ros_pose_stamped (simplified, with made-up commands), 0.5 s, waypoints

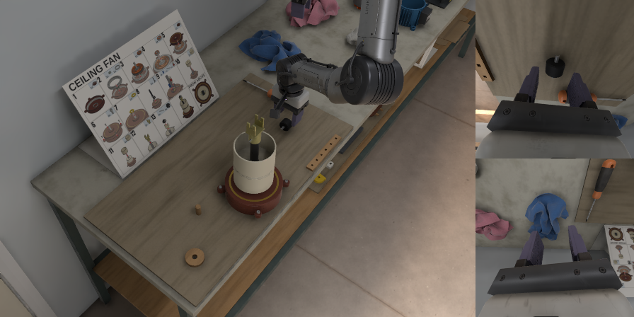R 60 -56 247, 0 0 -100, 67 74 0, 45. L 176 180 61, 1 0 -100, 55 -84 0, 52. Base. Camera 615 1105 1105, -19 -60 -78, -96 30 0
right_pose: {position: {x: 0.0601, y: -0.0556, z: 0.2475}, orientation: {x: 0.360, y: 0.933, z: 0.000, w: 0.002}}
right_gripper: {position: 0.0452}
left_pose: {position: {x: 0.1760, y: 0.1804, z: 0.0610}, orientation: {x: -0.958, y: -0.286, z: -0.003, w: 0.000}}
left_gripper: {position: 0.0515}
base: {forward: 0.0000, left: 0.0000, turn_left: 0.000}

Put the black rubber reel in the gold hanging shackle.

right_pose: {position: {x: 0.0604, y: -0.0559, z: 0.2478}, orientation: {x: 0.360, y: 0.933, z: 0.000, w: 0.002}}
left_pose: {position: {x: 0.1770, y: 0.1816, z: 0.0318}, orientation: {x: -0.956, y: -0.295, z: 0.002, w: -0.001}}
left_gripper: {position: 0.0445}
